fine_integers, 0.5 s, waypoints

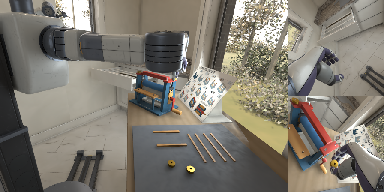R 490 -482 1073, 0 2 -100, 99 16 0, 19, tips 15 29 124, 24 62 125, 6 63 125, -10 43 56, -22 42 51. L 471 350 1219, 0 1 -100, -98 -20 0, 42, tips 15 -18 125, 21 -75 125, 4 -76 125, -12 -76 122, -27 -78 109. Base. Camera -301 -707 1258, 83 43 -35, 47 -88 4
48991,-48243,107348,-20267,-23794,-205,1854,1501,2906,12396,2374,6193,12520,562,6327,12503,-996,4332,5567,-2197,4183,5110,47144,34985,121935,-24323,19849,84,4209,1523,-1840,12463,2111,-7518,12517,425,-7579,12535,-1240,-7586,12171,-2744,-7805,10876,0,0,0

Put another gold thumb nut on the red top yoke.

58107,-45262,110172,-20712,-23454,-274,466,1689,4185,12037,2202,5433,12344,556,5768,12302,-1012,4356,5540,-2161,4187,5127,47132,34969,121953,-24346,19864,12,4234,1561,-1764,12415,1995,-7410,12486,422,-7574,12538,-1241,-7570,12168,-2743,-7809,10874,-3,0,-1
